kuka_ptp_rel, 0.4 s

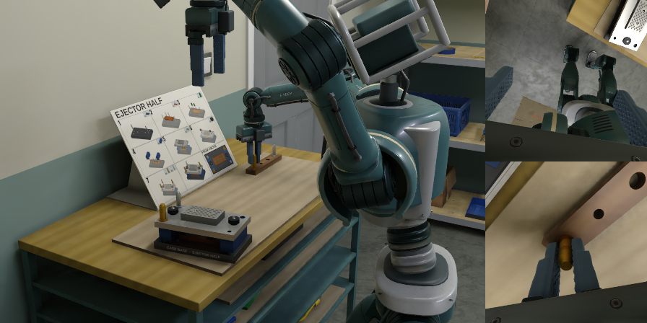R joints 103 71 -117 74 -82 77 -133, 462 -530 55, 0 0 -100, -72 -70 0, 14. L joints -15 147 54 79 145 -115 38, 348 230 496, 0 0 -100, 0 -100 0, 110. Torso joints 413. Base. Camera -13 1266 713, 26 -91 -34, -96 -27 0

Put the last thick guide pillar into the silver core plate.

R: PTP_REL {A1 5.16, A2 1.88, A3 2.79, A4 7.04, A5 -1.88, A6 6.95, A7 -1.38}
R: GRIP(0.4)
L: PTP_REL {A1 -0.05, A2 0.06, A3 0.00, A4 -0.06, A5 0.00, A6 0.00, A7 -0.01}
